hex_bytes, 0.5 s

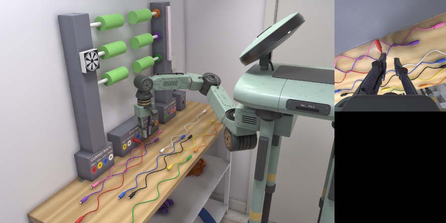R -123 654 1262, -1 100 2, 77 0 64, 20. Base. Camera 753, -1 40 92, 100 3 0

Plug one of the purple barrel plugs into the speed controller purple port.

8889228237F4806CC8D59800800800
